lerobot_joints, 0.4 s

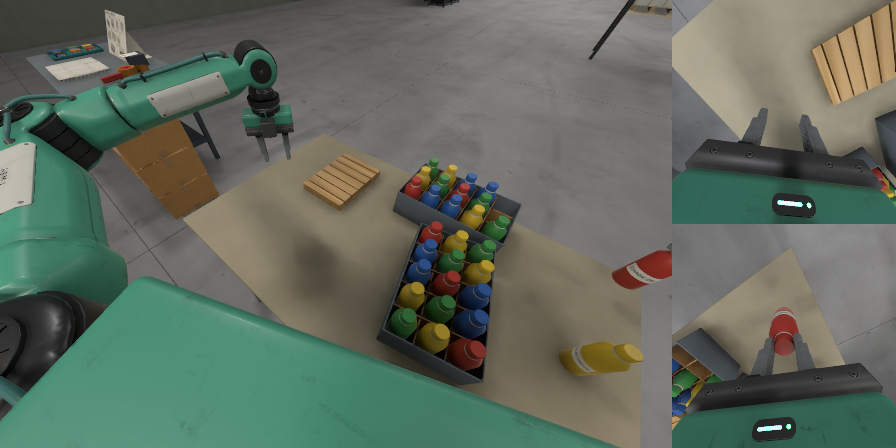R joints 112 73 -110 86 -84 91 -125, 566 -573 206, -1 0 -100, -69 -73 0, 28. L joints 94 58 -85 102 94 -98 72, 577 339 228, 0 0 -100, 47 -88 0, 48. Torso joints 585. Base. Head 18 51. Camera 126 22 589, 59 19 -78, 31 -95 0
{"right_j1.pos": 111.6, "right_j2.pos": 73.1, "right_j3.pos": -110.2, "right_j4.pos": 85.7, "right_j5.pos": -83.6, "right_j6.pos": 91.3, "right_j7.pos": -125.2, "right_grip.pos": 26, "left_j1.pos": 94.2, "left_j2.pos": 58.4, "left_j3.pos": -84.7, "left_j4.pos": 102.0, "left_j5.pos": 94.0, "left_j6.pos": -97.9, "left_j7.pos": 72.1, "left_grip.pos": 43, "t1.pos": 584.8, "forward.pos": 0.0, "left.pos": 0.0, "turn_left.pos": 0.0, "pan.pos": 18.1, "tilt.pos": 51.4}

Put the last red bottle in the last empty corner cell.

{"right_j1.pos": 116.0, "right_j2.pos": 63.6, "right_j3.pos": -109.3, "right_j4.pos": 82.4, "right_j5.pos": -79.2, "right_j6.pos": 95.9, "right_j7.pos": -119.4, "right_grip.pos": 0, "left_j1.pos": 94.2, "left_j2.pos": 58.4, "left_j3.pos": -84.7, "left_j4.pos": 102.0, "left_j5.pos": 94.0, "left_j6.pos": -97.9, "left_j7.pos": 72.1, "left_grip.pos": 43, "t1.pos": 584.6, "forward.pos": 0.0, "left.pos": 0.0, "turn_left.pos": 0.0, "pan.pos": 17.9, "tilt.pos": 51.4}
